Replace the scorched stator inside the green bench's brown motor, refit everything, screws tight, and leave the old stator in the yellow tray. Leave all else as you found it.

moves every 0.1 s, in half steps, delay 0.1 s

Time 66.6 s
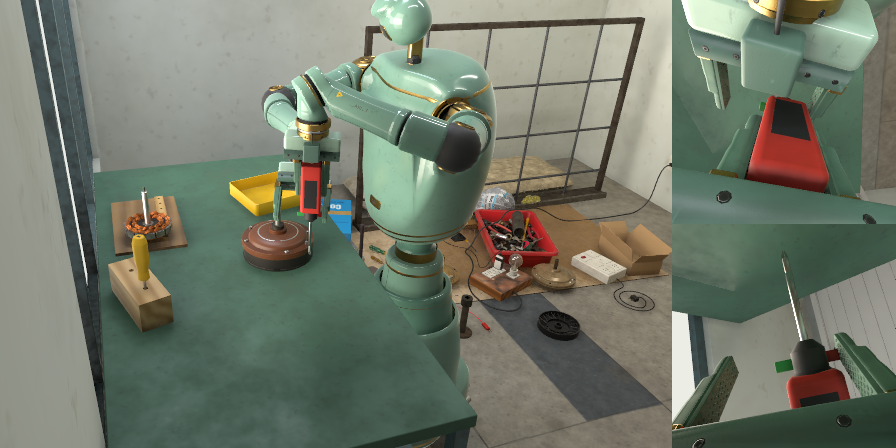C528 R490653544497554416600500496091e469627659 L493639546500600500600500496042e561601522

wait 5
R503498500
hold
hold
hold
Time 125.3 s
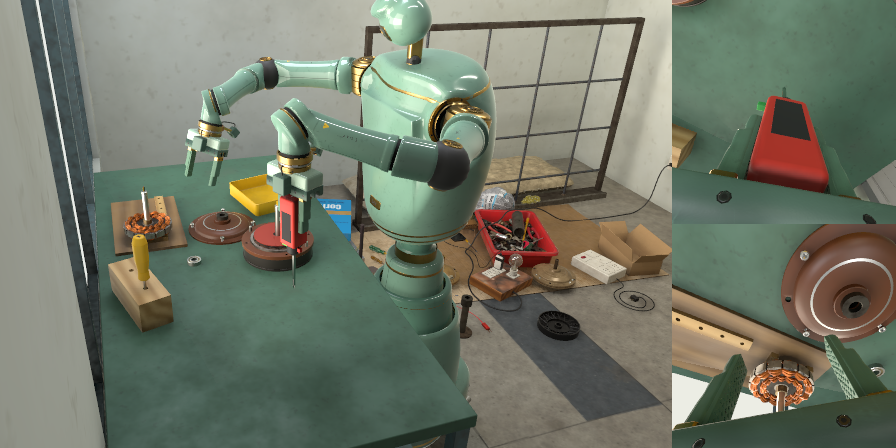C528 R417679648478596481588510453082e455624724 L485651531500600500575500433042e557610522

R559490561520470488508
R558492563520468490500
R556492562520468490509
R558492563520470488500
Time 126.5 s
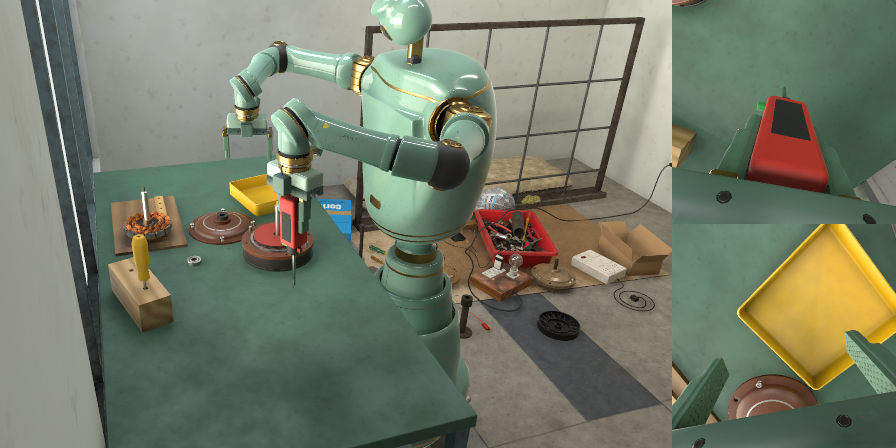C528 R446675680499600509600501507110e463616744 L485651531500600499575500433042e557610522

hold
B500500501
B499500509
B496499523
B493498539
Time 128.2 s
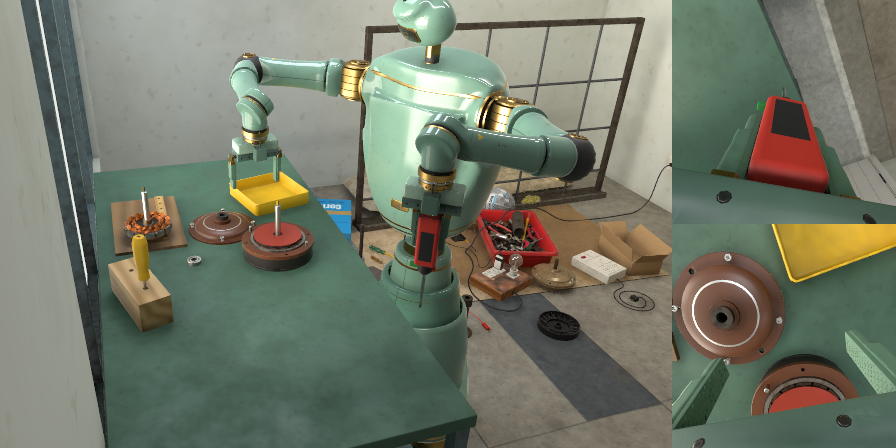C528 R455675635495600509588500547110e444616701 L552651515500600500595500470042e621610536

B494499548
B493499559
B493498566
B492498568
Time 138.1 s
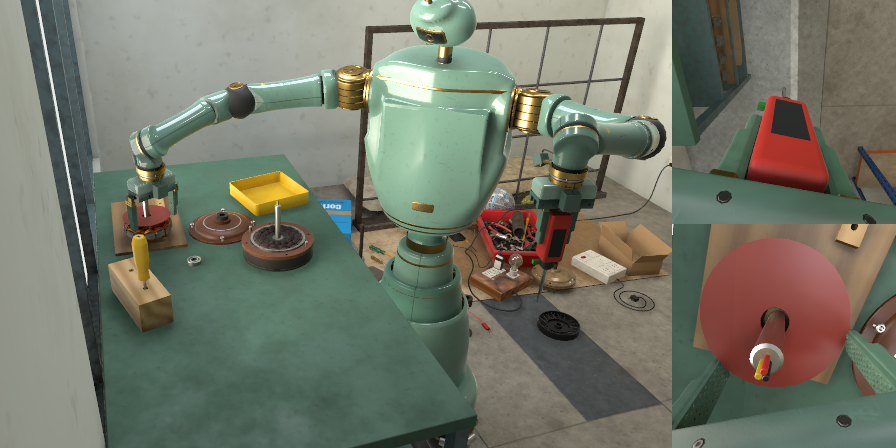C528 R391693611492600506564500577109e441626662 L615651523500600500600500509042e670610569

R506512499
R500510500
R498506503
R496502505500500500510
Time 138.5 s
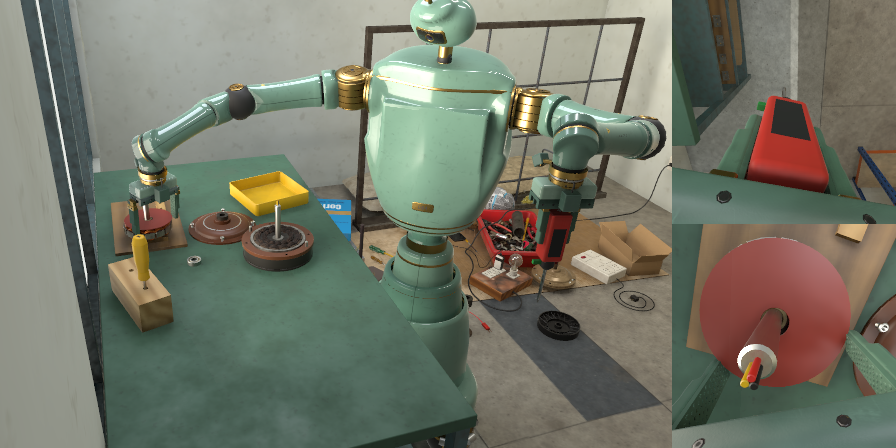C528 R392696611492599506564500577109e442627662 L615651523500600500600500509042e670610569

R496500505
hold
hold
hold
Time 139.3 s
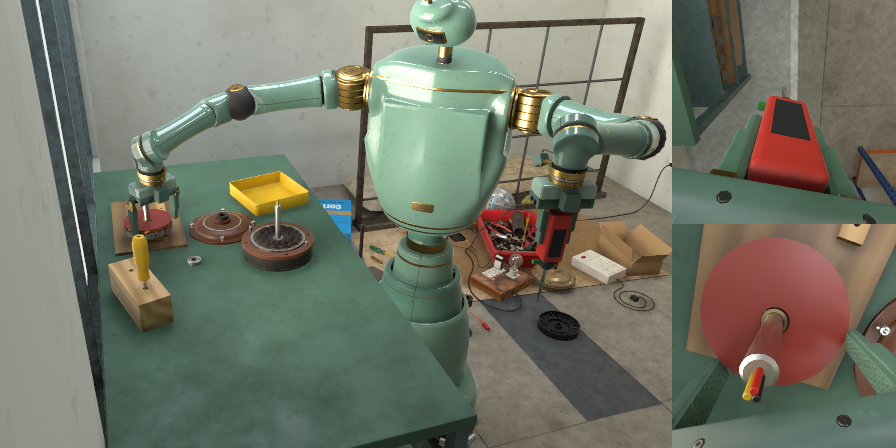C528 R392695611492599507564500577110e442627662 L615651523500600500600500509042e670610569

R520454490494506495494
R525468487488516493500
R529488482480524490493e494488523
R531502483477526487500
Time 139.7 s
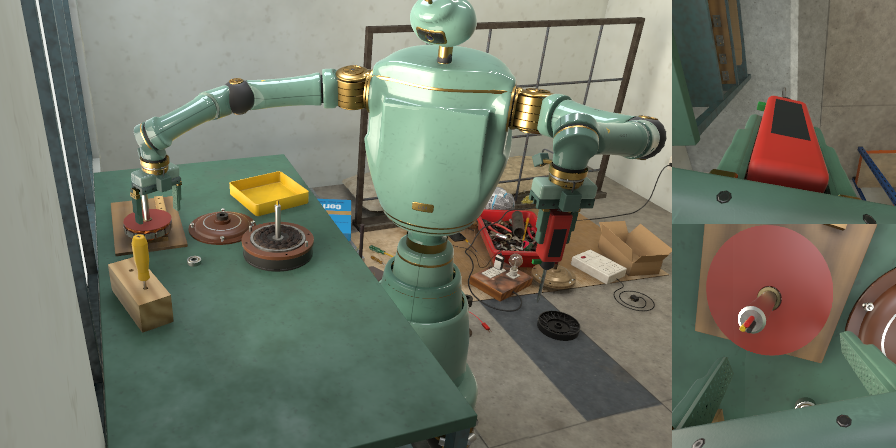C528 R396688609495600501568503573101e441624666 L615651523500600500600500509042e670610569

R532506482477526487492
R535508481479526488500
R533506480479526488493
R533506480477526487500
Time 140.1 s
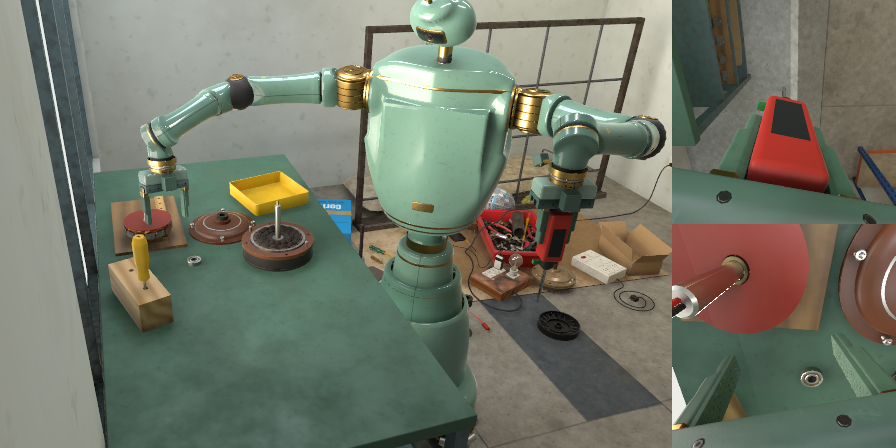C528 R403689605502599485581507558086e440624673 L615651523500600500600500509042e670610569

R533506480477528487493
R532506482477528487500
R533506480477526487493
R532506482477526490500
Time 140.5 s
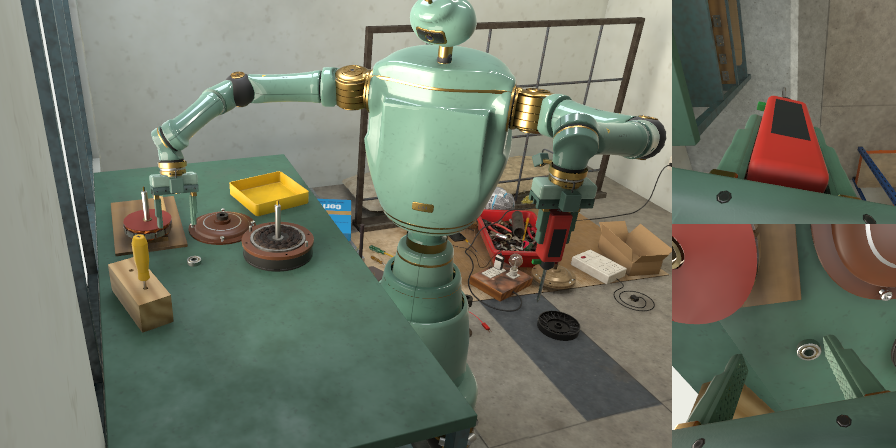C528 R410691600506595468592507538072e440624680 L615651523500600500600500509042e670610569

R529504482477526490493
R531504483477526487500
R529506482479524488497
R524504486482520491500
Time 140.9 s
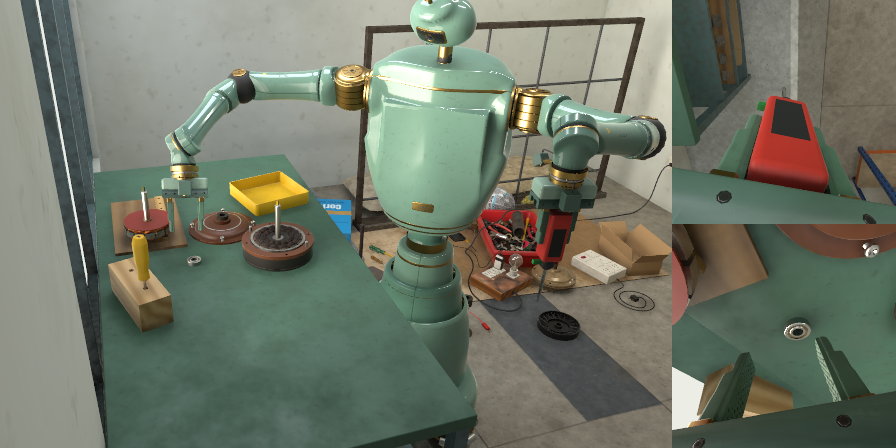C528 R417692596506587451598504519058e441623686 L615651523500600500600500509042e670610569

R517502491488514493500
R508500496
hold
hold
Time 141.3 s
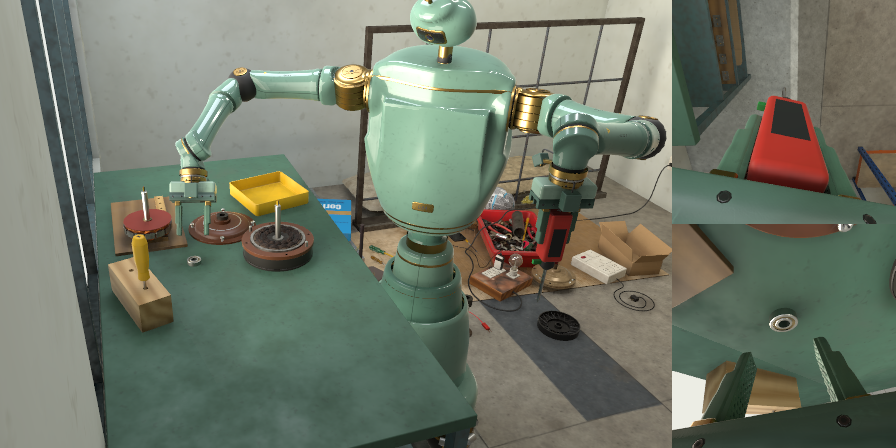C528 R421693593505582443600500508055e441623689 L615651523500600500600500509042e670610569

hold
hold
hold
R500500503
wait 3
R502512494499500502500
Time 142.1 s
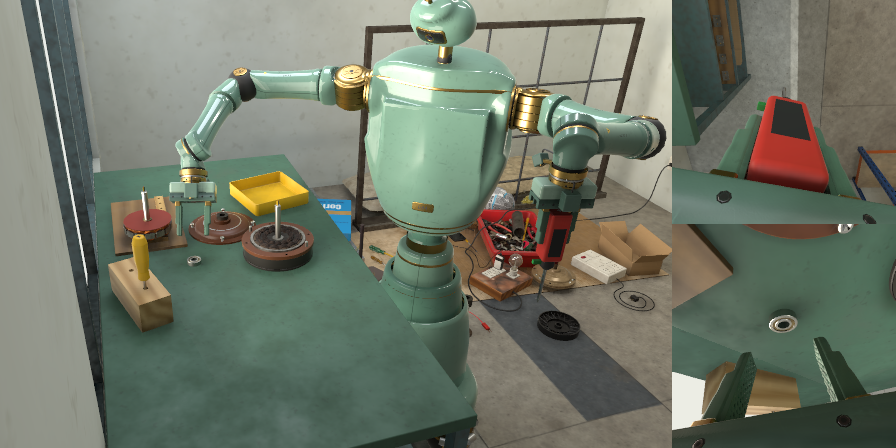C528 R421693593505582443600500508055e441623689 L615651523500600500600500509042e670610569

R504526485499502502497
R503538477
R504544472
R504538475
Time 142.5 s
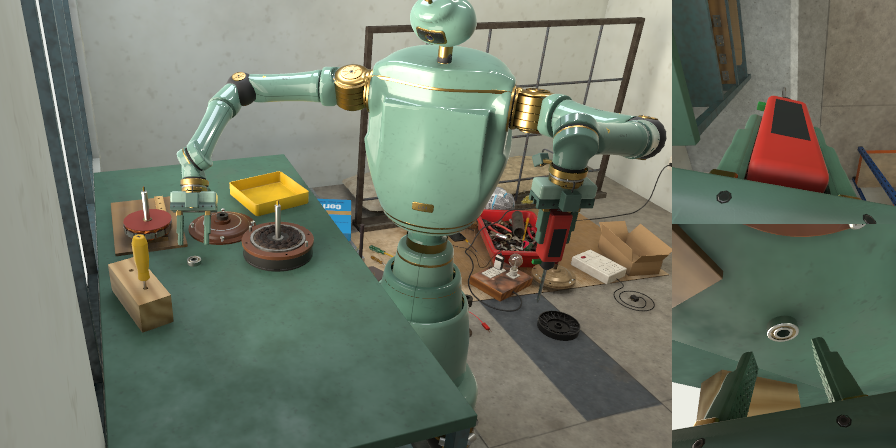C528 R422699590504582443600500508052e441625685 L615651523500600500600500509042e670610569

R502526481
R501520486
R500516490500500500497
R501508496500500500497
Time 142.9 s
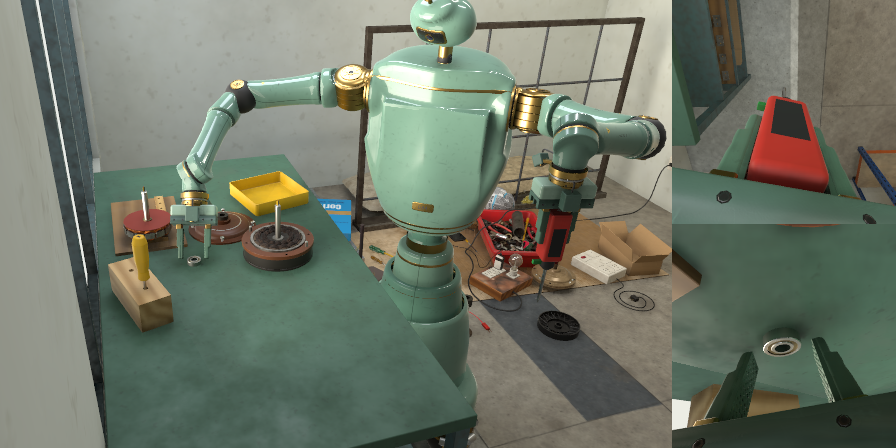C528 R422705585504582443600500508052e441629679 L615651523500600500600500509042e670610569

hold
hold
R500498500500500500493
hold
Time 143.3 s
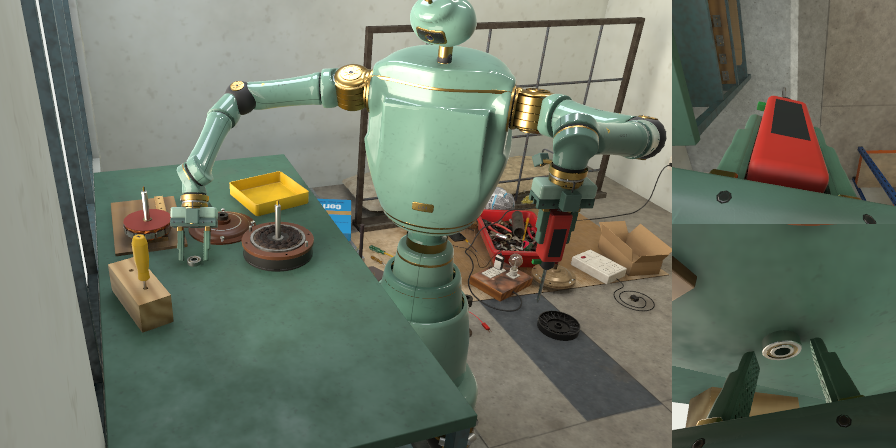C528 R422706585504582443600500508042e441629678 L615651523500600500600500509042e670610569

R500498500500500500493
hold
R500498503500500500493
hold
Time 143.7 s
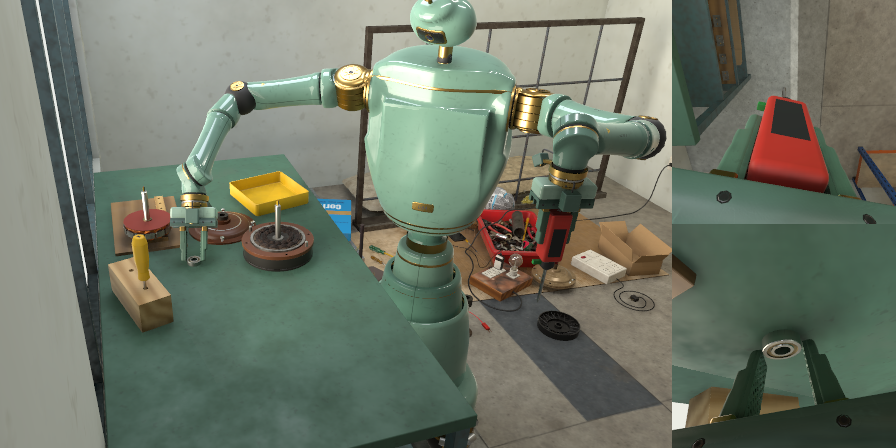C528 R422706585504582443600500508034e441629678 L615651523500600500600500509042e670610569

hold
hold
R499478502499500502493
R497456508
R486442525
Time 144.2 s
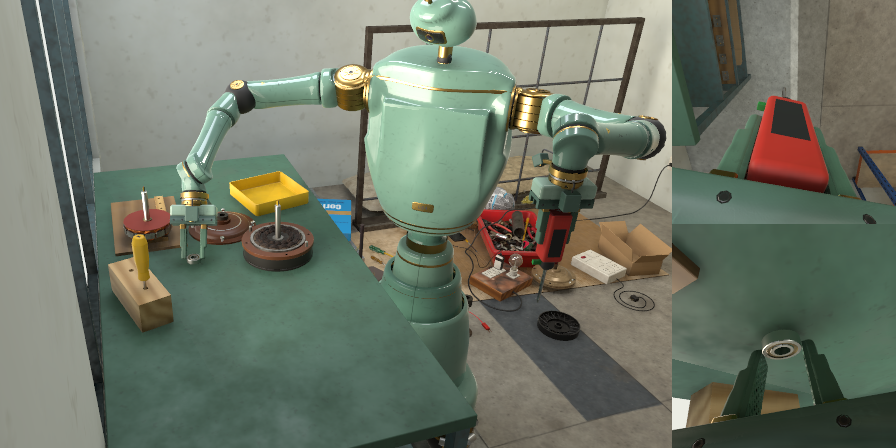C528 R422703585504582442600501508034e441629679 L615651523500600500600500509042e670610569

R474440546
R462440562
R454440575
R451440579
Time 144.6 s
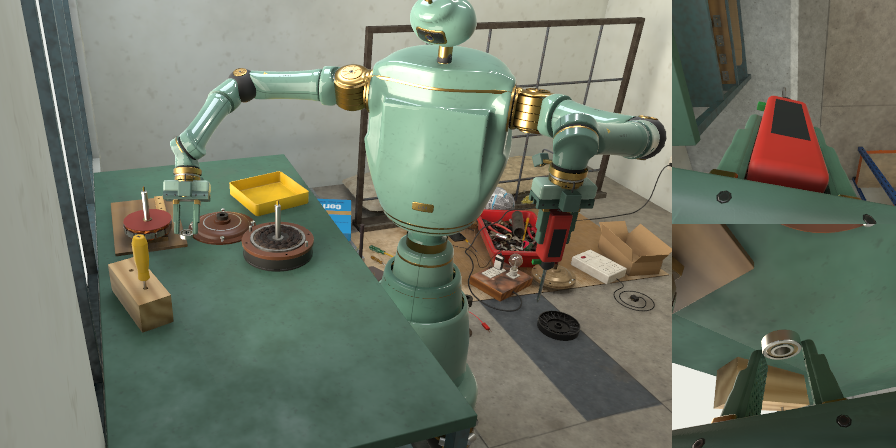C528 R416691595503582443600501507034e441623688 L615651523500600500600500509042e670610569

R450438580
R451440579498498499500
R450440580
R448440576
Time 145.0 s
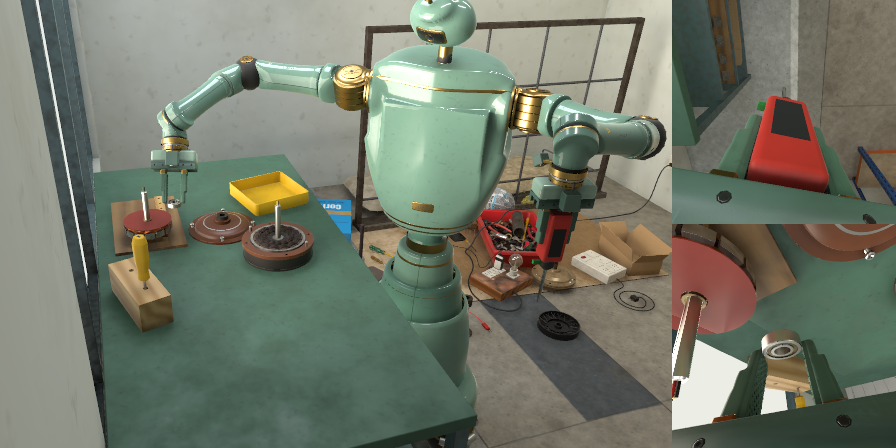C528 R405678613504582442600501508034e444618700 L615651523500600500600500509042e670610569

R445440574e509496525
R439440572
R435442566
R430444557500500500500
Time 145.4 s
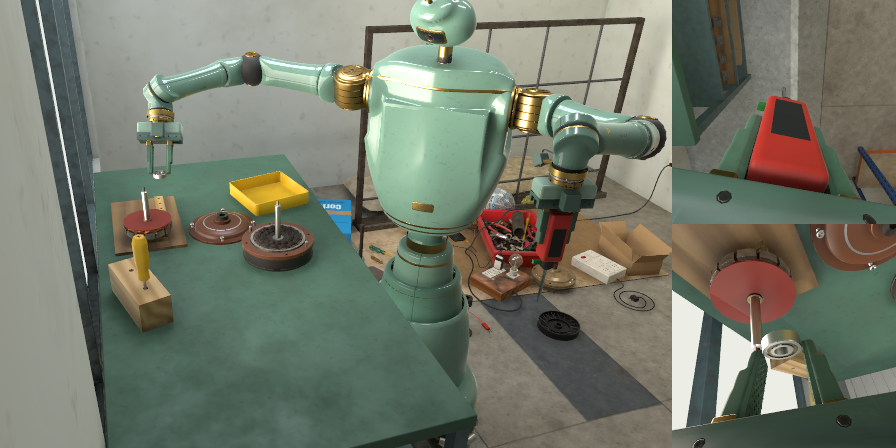C528 R393665628504582443600500508034e446616706 L615651523500600500600500509042e670610569

R427446547
R440460534500500500500
R456472524
R479488511
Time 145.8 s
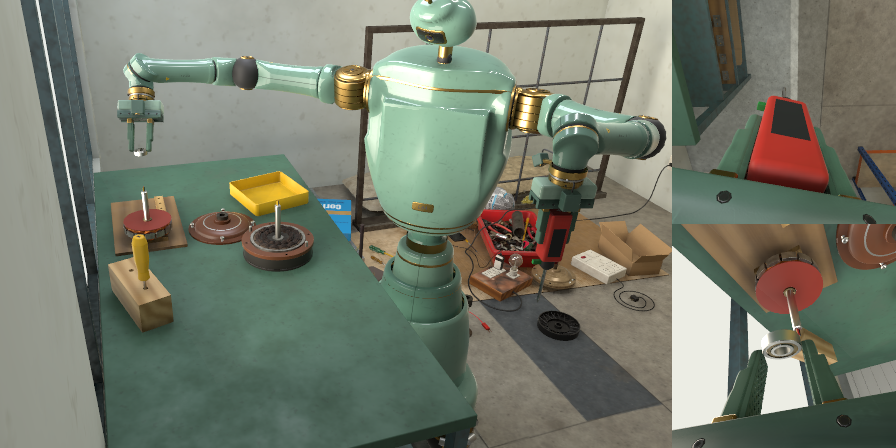C528 R379655637505582442600500508034e443617698 L615651523500600500600500509042e670610569

hold
hold
hold
R504508485
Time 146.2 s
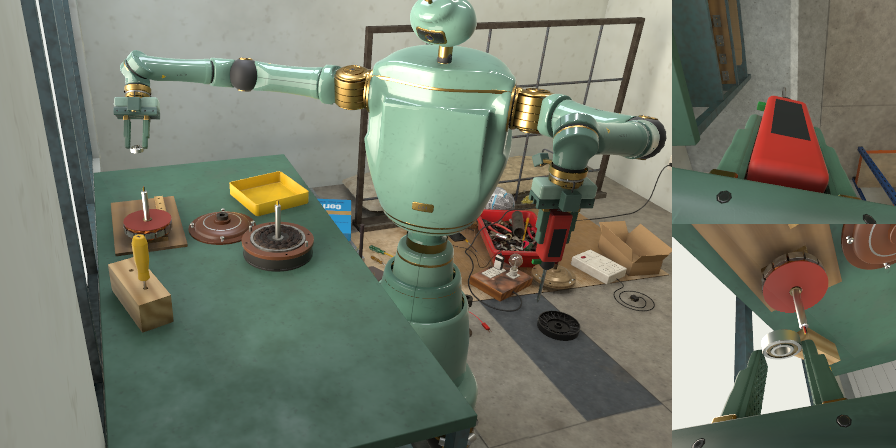C528 R377654638504582443600500508034e442617694 L615651523500600500600500509042e670610569

R512518469
R519528449
R525536436
R527542427
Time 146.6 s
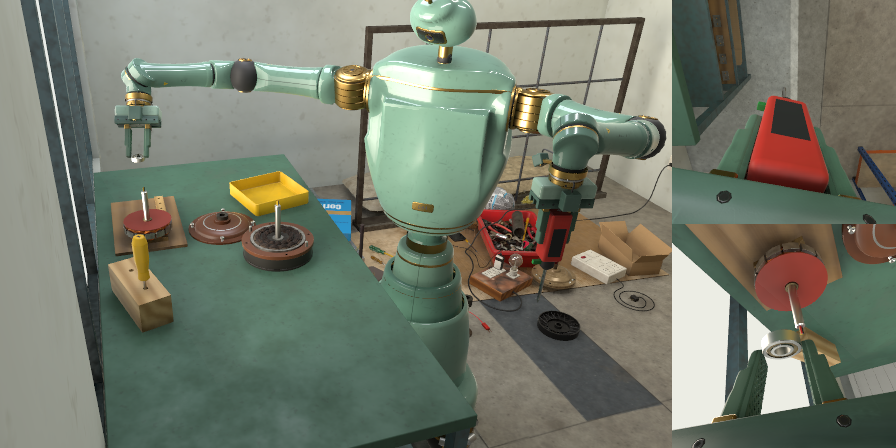C528 R380659630504582443600500508034e442618694 L615651523500600500600500509042e670610569

R526540431
R520532445
R514522463500502500500
R509510482
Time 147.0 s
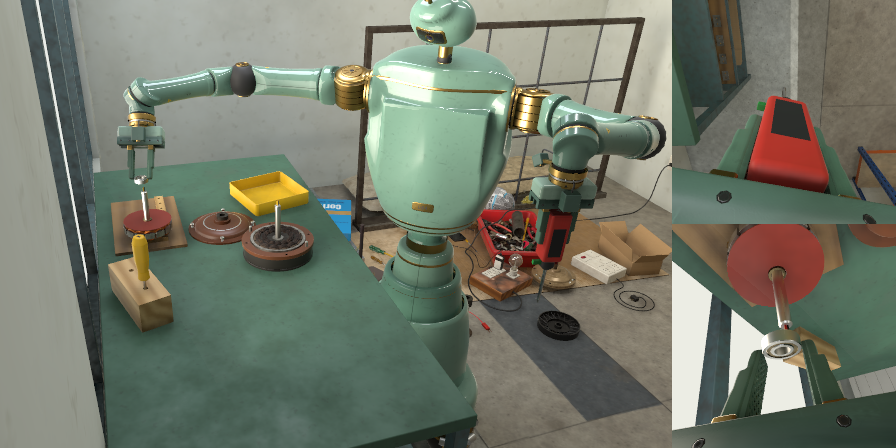C528 R385667616504582443600500508034e441620690 L615651523500600500600500509042e670610569

hold
hold
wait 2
R502502501
R502508501
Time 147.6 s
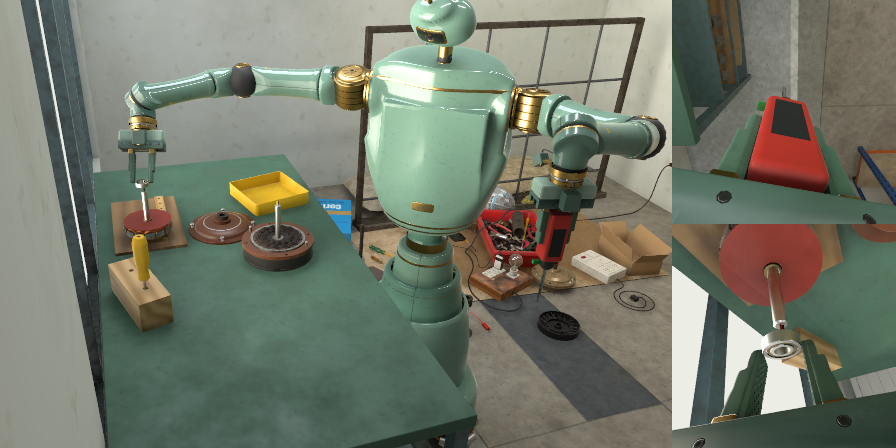C528 R385668615504582443600500507034e441620690 L615651523500600500600500509042e670610569

R503510502
R502510501
R500510503
R502510501
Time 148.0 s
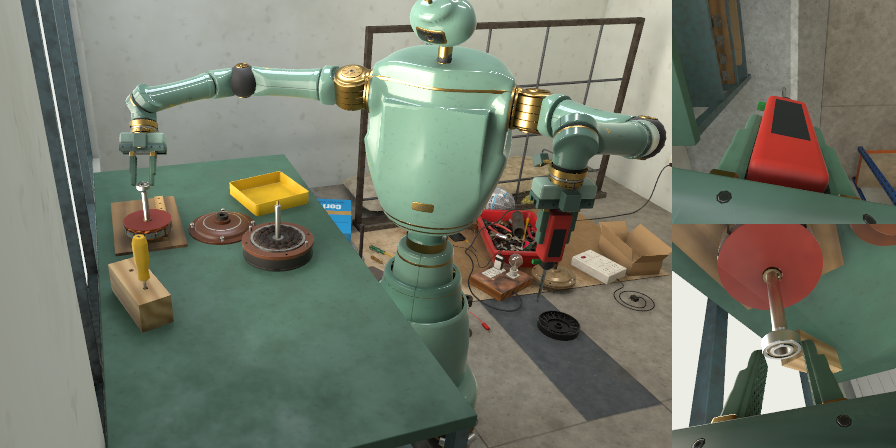C528 R386670615504582443600500507034e441620690 L615651523500600500600500509042e670610569

R502510501
R500510500
R499508502
R500508503
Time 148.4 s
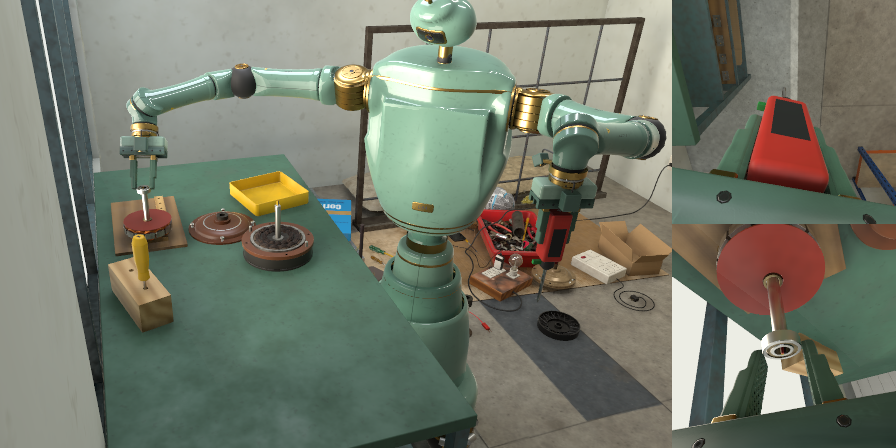C528 R386673615504582442600500507034e441621690 L615651523500600500600500509042e670610569

R500496500
hold
hold
hold
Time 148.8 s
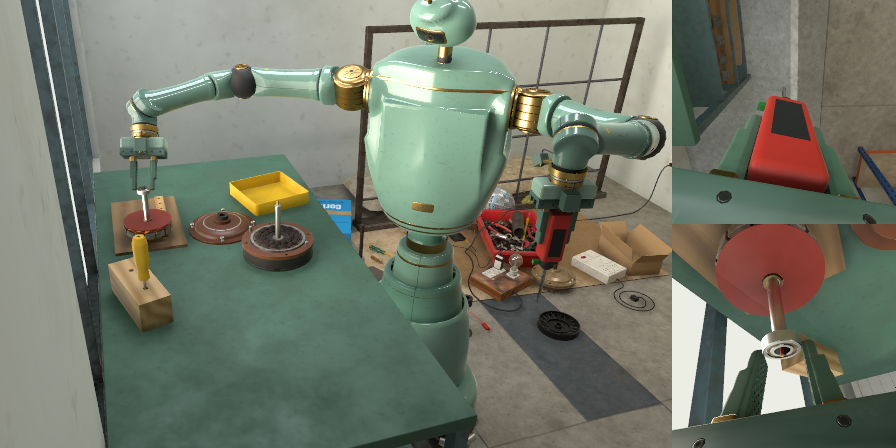C528 R386673615504582443600500507034e441621689 L615651523500600500600500509042e670610569

hold
hold
R499488502
R500480503
R500474503
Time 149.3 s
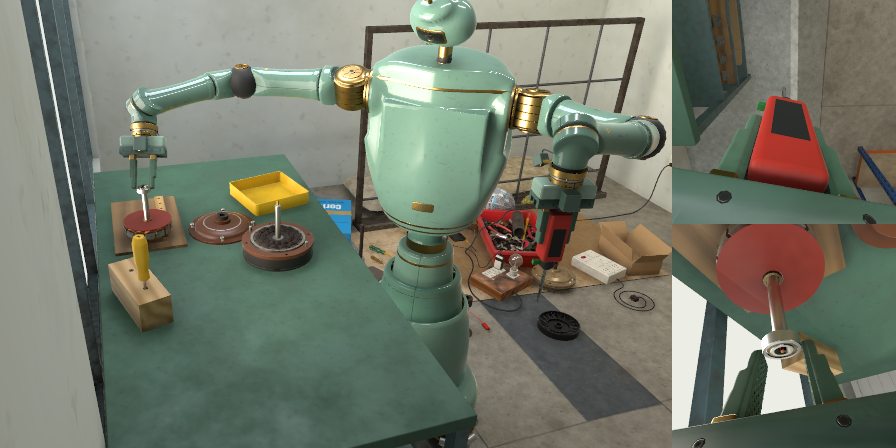C528 R386671615504582443600500507034e441621690 L615651523500600500600500509042e670610569

R500476503
R500484503
hold
R500498500500498500500
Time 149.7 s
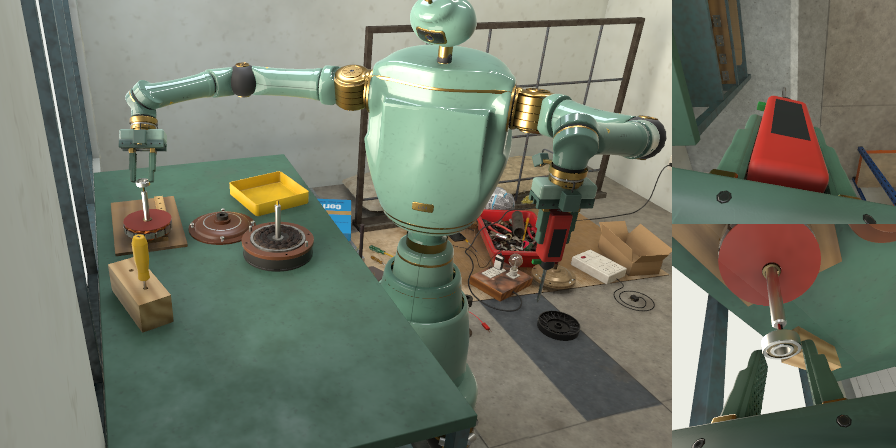C528 R386668615504582443600500507034e441620690 L615651523500600500600500509042e670610569

hold
hold
R500500503
R500504503
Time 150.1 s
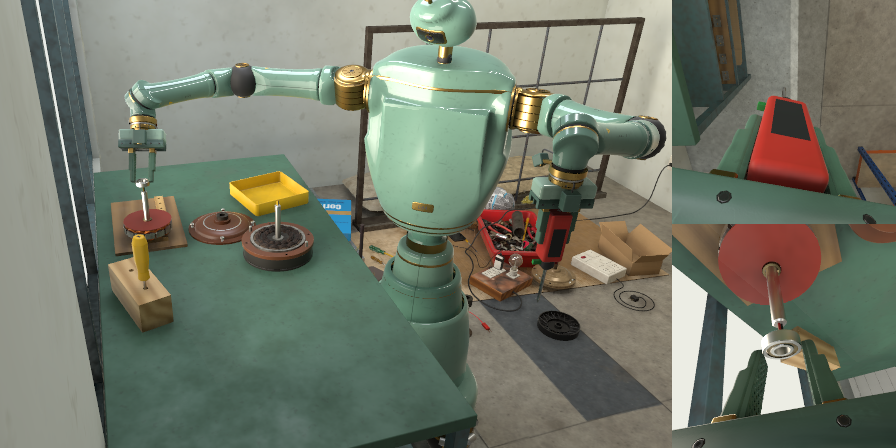C528 R386668615504582443600500508034e441620690 L615651523500600500600500509042e670610569

R502508501500502500500
R502510501
R502510501
R500510503
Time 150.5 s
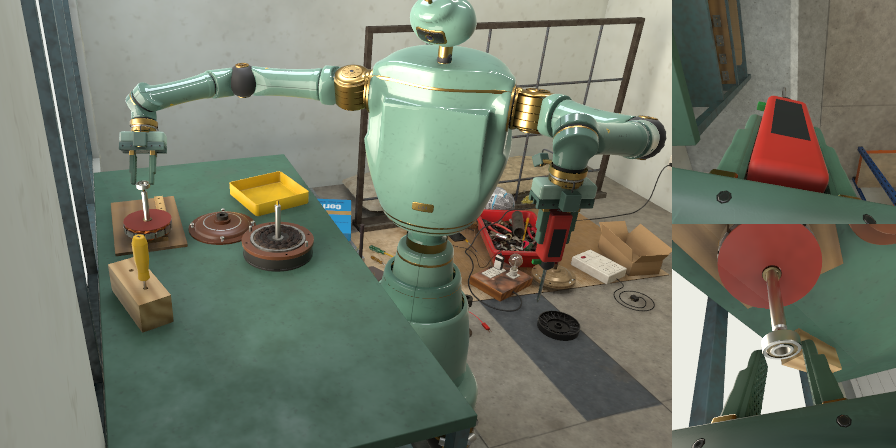C528 R386669615504582443600500507034e441620690 L615651523500600500600500509042e670610569

R502510501
R502510501
R502510501
R499510502
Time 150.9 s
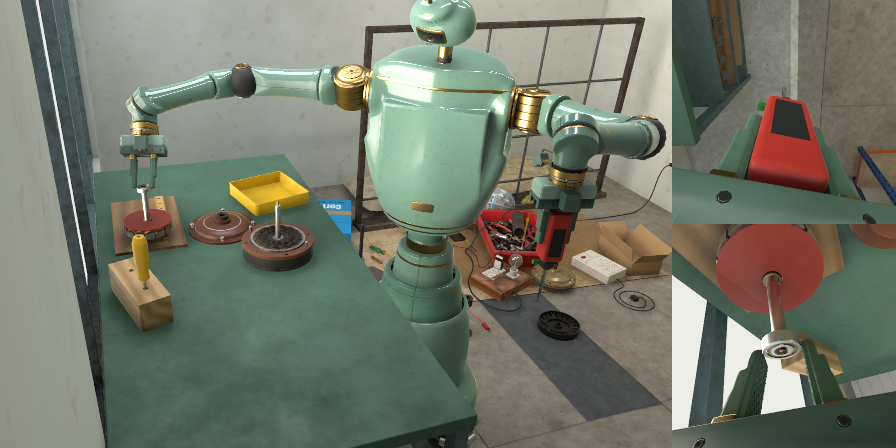C528 R386672615504582443600500507034e441621690 L615651523500600500600500509042e670610569

R499510502
hold
hold
hold
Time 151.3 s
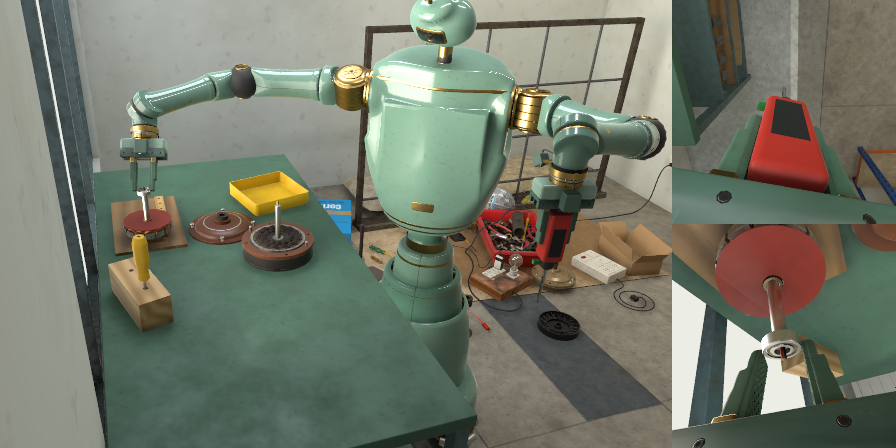C528 R386674615504582443600500507034e441621689 L615651523500600500600500509042e670610569

R500514503
R500532503
R499544502
R500548503
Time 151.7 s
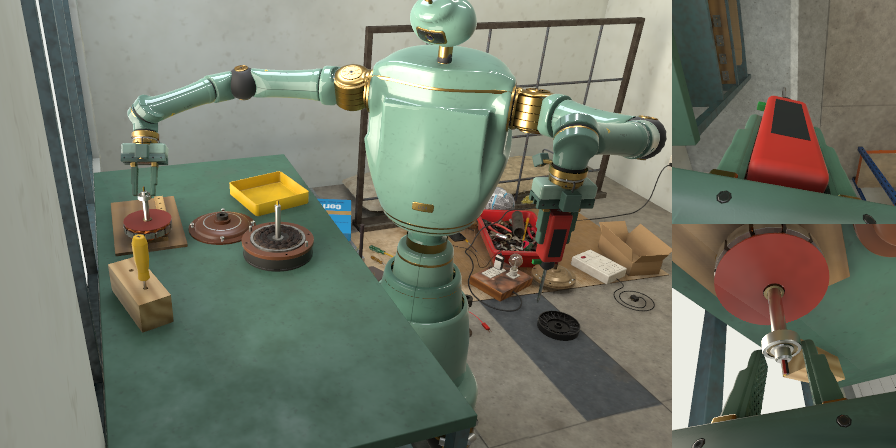C528 R386678615504582442600500507034e441622689 L615651523500600500600500509042e670610569

R500548503
R499546502
R499534502
R500522503
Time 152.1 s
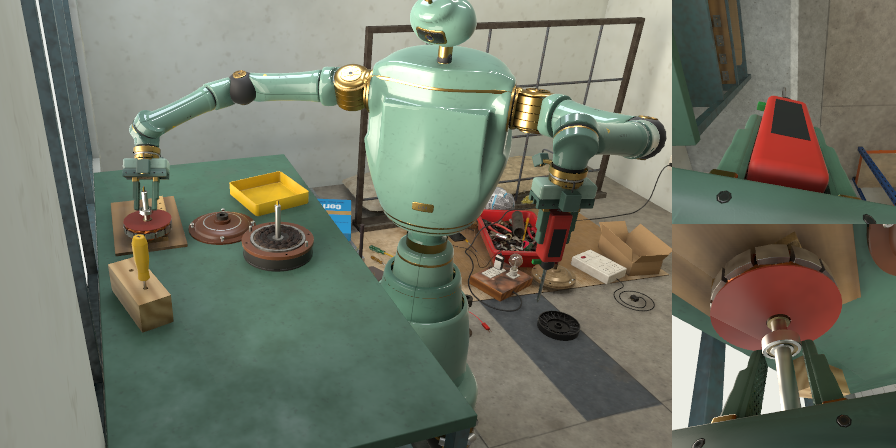C528 R386689615505582443600500508034e441625687 L615651523500600500600500509042e670610569

R500514503
R500512503500500500516
hold
hold
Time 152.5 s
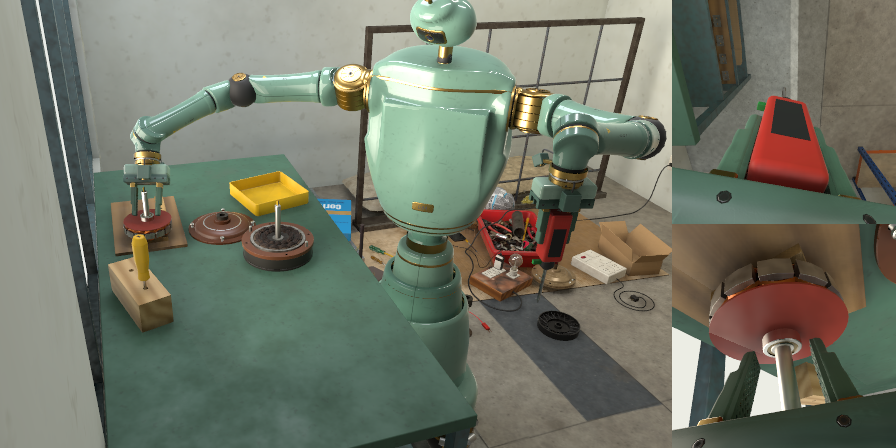C528 R386692615504582443600500507050e441626686 L615651523500600500600500509042e670610569

hold
hold
R500500500
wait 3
R499480514
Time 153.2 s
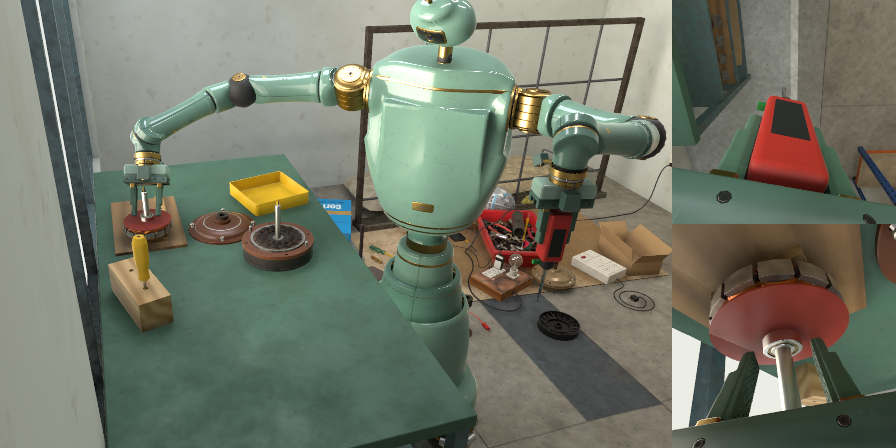C528 R386692615504582443600500508050e441626685 L615651523500600500600500509042e670610569

R498460529
R500442543502500501500
R507436549503500500500
R529436548510500500500
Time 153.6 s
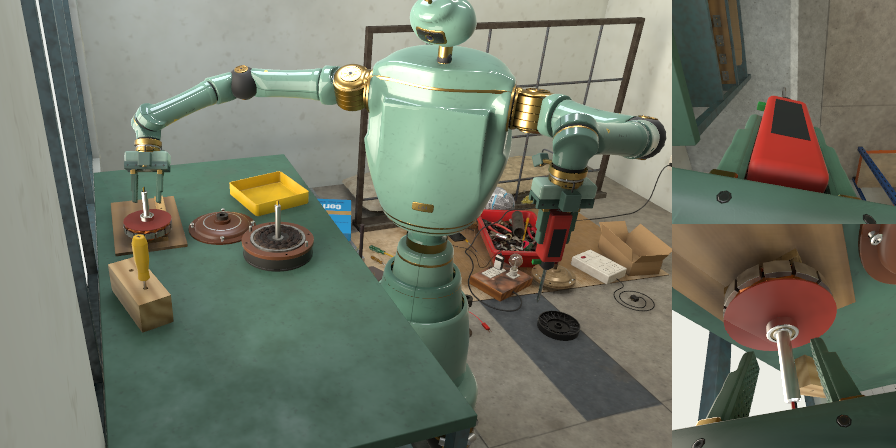C528 R386683621504582443600500507050e442622691 L615651523500600500600500509042e670610569

R553440536516500500503
R579456509516500500500
R597476480511500499500e514478537
R604488464511500499500e510490523
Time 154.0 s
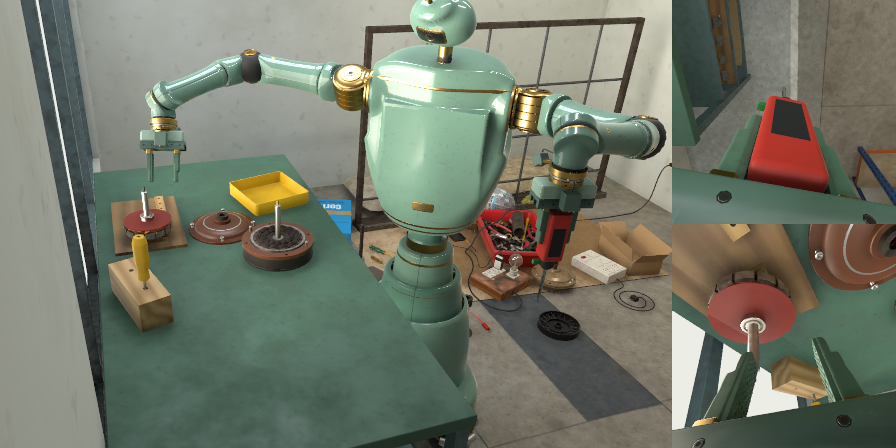C528 R399672626503587451600500507053e445614704 L615651523500600500600500509042e670610569

R602488460511500499500
R604488462510500500500
R605488463510500500500
R605488463510500497500
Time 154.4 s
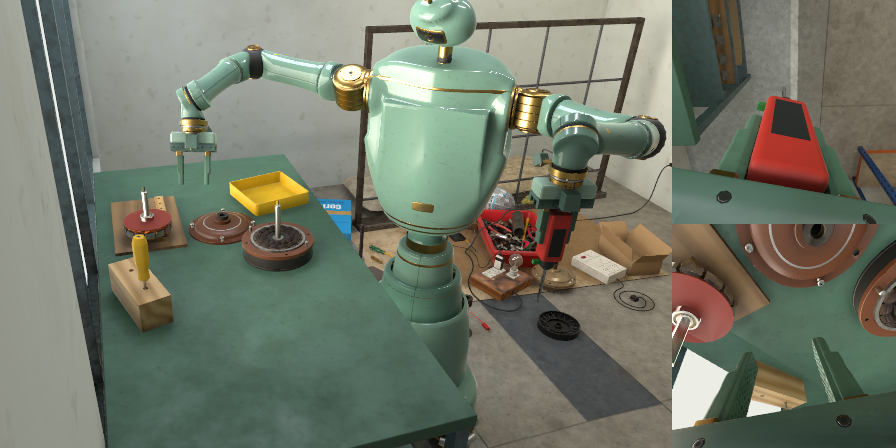C528 R421670618502591458600501506053e447612707 L615651523500600500600500509042e670610569

R605488463510500497500
R602488463511500499500
R606488461511498499503
R604488462510498500500
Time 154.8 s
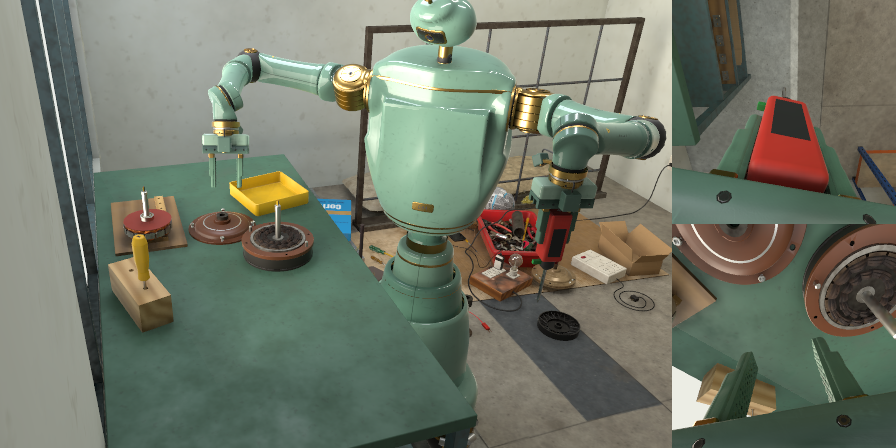C528 R443667610502594465600500505053e445613703 L615651523500600500600500509042e670610569

R604488462510500500500
R605486463511500499500
R605486463511500499500e488540399
R602488463510500500500
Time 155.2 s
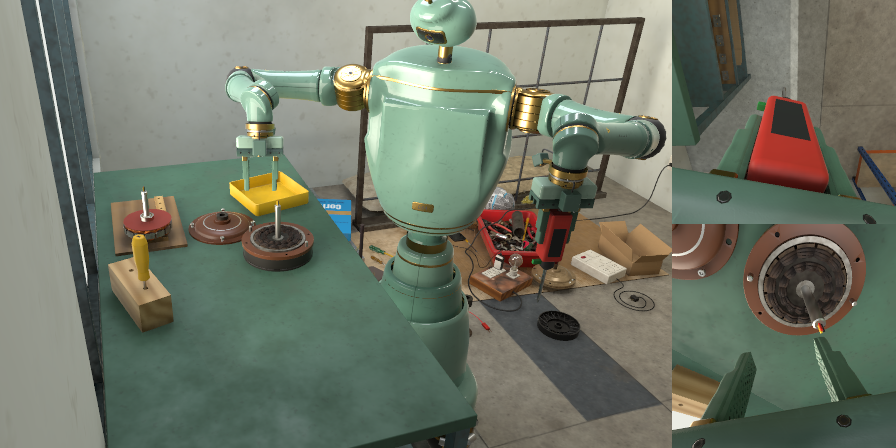C528 R465664602502596472600500506056e441621687 L615651523500600500600500509042e670610569

R605486463510500500500
R604486464511500499500
R604486464510500500500
R602486463510500500500
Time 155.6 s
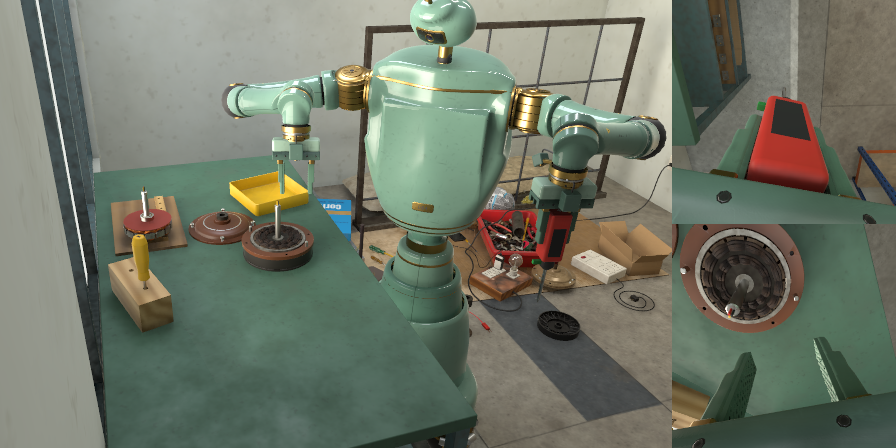C528 R487661593501598479600500505056e442626662 L615651523500600500600500509042e670610569

R604486464510502500503
R604486464510502500500
R604484464510500497500
R603484466510500497500e570478405
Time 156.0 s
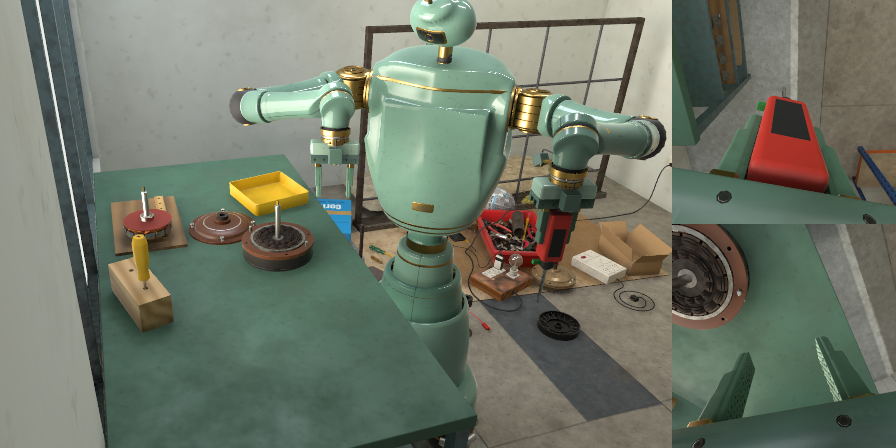C528 R510659585500599487600501504059e451622636 L615651523500600500600500509042e670610569

R603488466508500499500e577482411
R600504466510500500500e580490420
R596520471511500499500e583500430
R572528480510500497500e561514454
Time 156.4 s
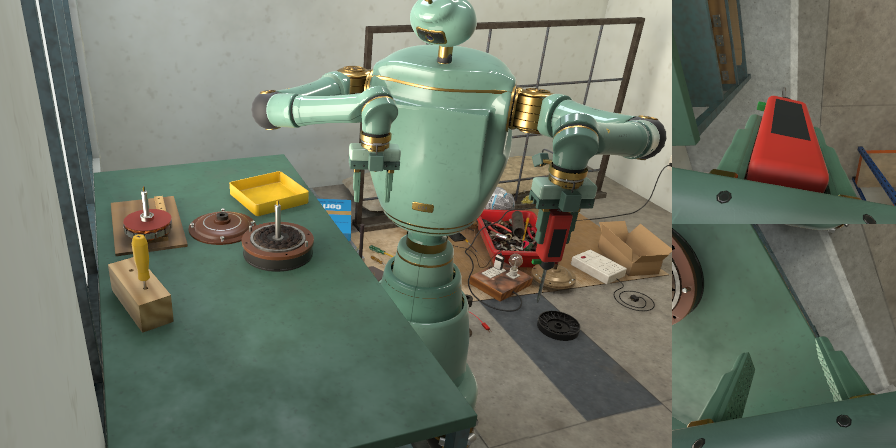C528 R531658578499600495600501504059e467617616 L615651523500600500600500509042e670610569

R546530490507500498500e538520474
R520520498504500498500e520516488
R506506499
hold
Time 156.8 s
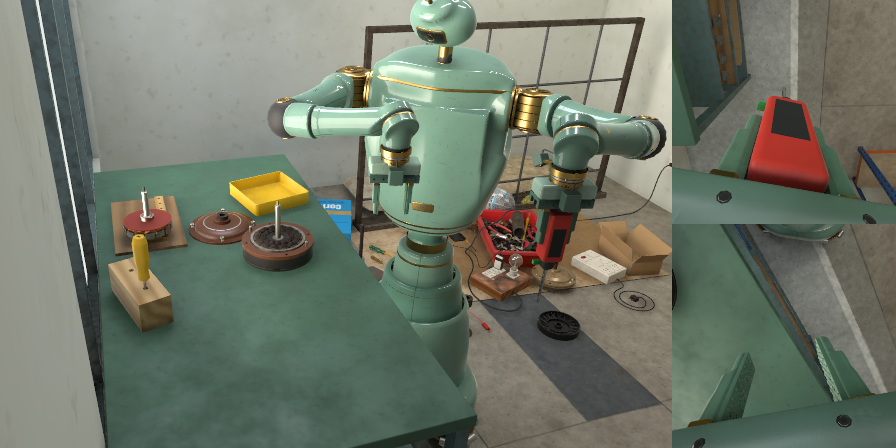C528 R540663575499600500600500504059e477620609 L615651523500600500600500509042e670610569

hold
R499500502
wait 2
R498498503
hold
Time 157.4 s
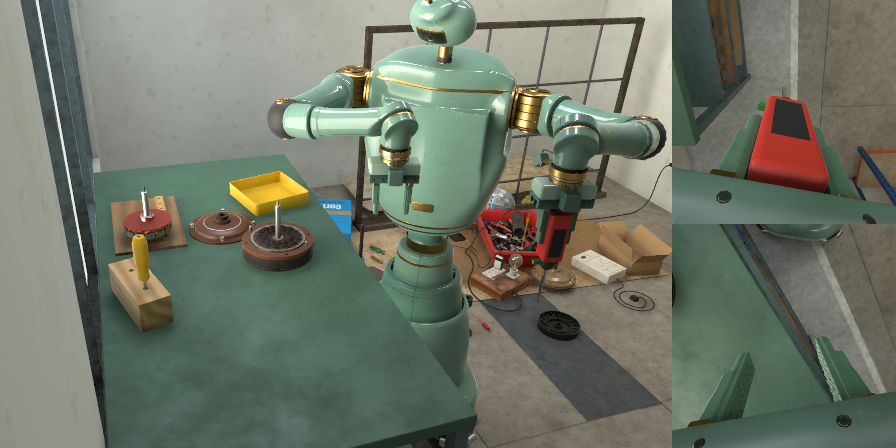C528 R540663575500600500600500504059e477620609 L615651523500600500600500509042e670610569

hold
hold
B501500497
B502501489
B505502478
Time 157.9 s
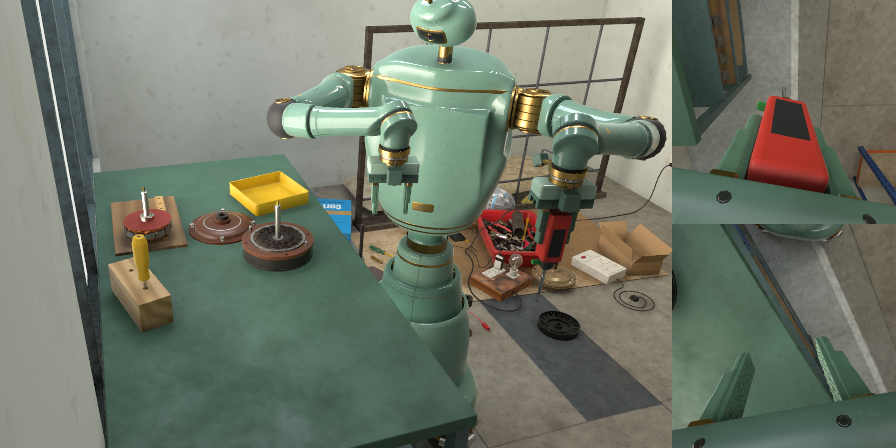C528 R539663575500600500600500504059e476620610 L614651522500600500600500508042e670610569

B508503466
R498500499 B510504455
B512504445
B514505437
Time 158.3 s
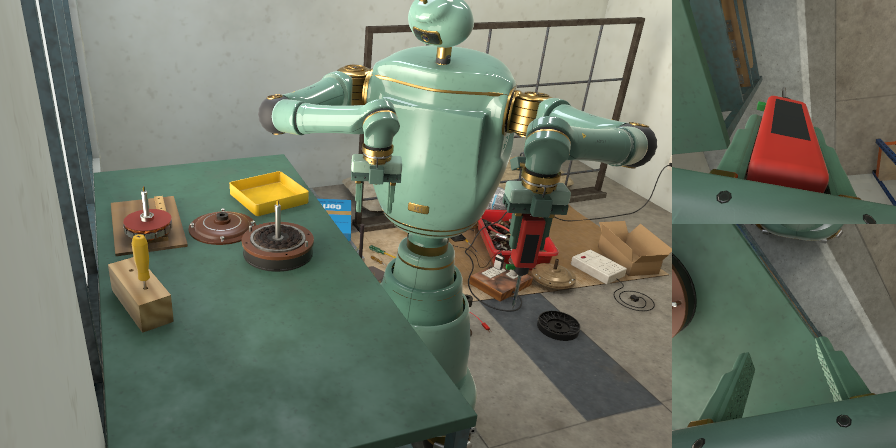C528 R528663577500600500600500492059e471620616 L597651516500600500600500497042e660610557

B515505430
B517505425
B517506423
B517506422
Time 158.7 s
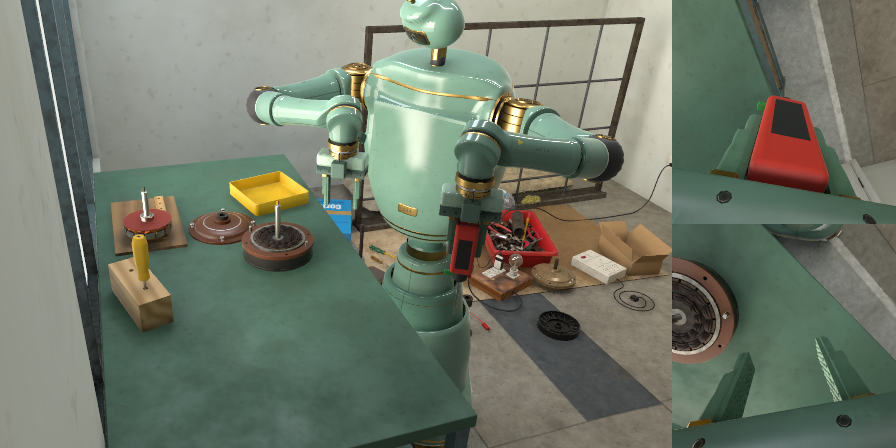C528 R509663583500600500596500471059e462620633 L563651509500600500597500476042e634610537

B517506423
B517506425
B516505431
B514505437
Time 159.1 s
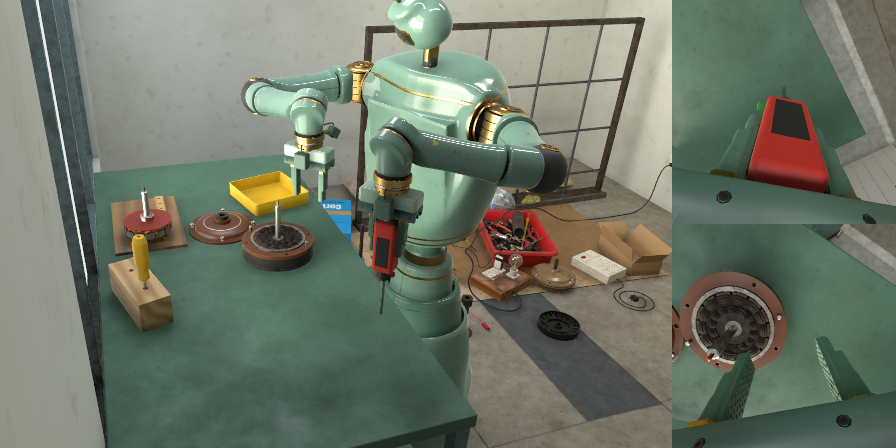C528 R490663594500600500587500450059e456620654 L526651509500600500589500455042e602610520

B512504445
B510503456
B507503467
B505502478
